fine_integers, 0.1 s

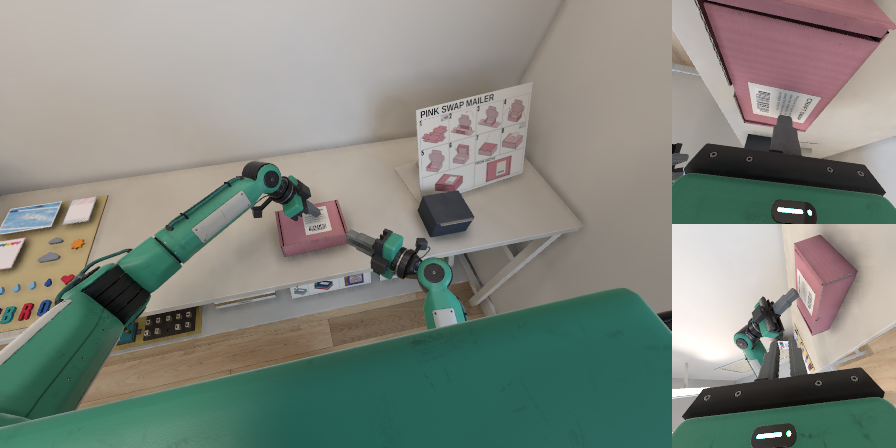R 480 -133 952, 72 67 -16, -21 -1 -98, 14. L 628 -62 887, 1 -57 -82, 100 3 0, 0. Base. Head -12 55. Camera 124 -16 1546, 56 -12 -82, -21 -98 0
47991,-13328,95200,-15602,8084,-5049,1410,62768,-6194,88748,18477,18979,-5813,0,0,0,0,-2090,9588

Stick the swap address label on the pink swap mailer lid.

48156,-13224,95147,-15591,8049,-5062,1410,61445,-6187,88242,18467,18978,-5855,0,-14,7,0,-2085,9582
